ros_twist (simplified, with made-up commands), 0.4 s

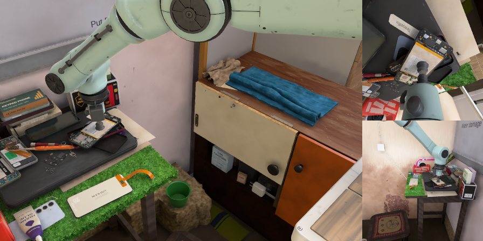R 940 170 42, 0 0 -100, -45 -89 0, 40. Camera 286 479 616, 58 -53 -62, -67 -74 1

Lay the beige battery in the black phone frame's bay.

twist: {linear: {x: -0.004, y: -0.001, z: 0.028}, angular: {x: 0.00, y: 0.00, z: 0.00}}
gripper: {position: 0.040}
